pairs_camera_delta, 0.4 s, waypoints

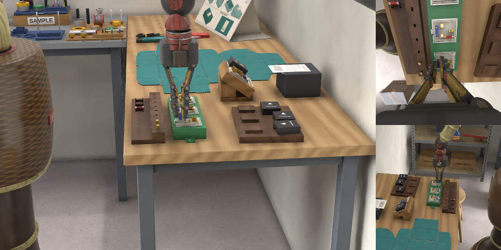R -20 -39 1585, 1 93 36, 100 -4 7, 7. Base. Camera 603, -1 -93 -36

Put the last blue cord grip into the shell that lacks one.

position x=-1 y=+8 z=+5 rotation rx=+0.0 ry=+0.0 rz=+0.0 grip=-7 | base forward=+0 left=+0 turn_left=+0.0
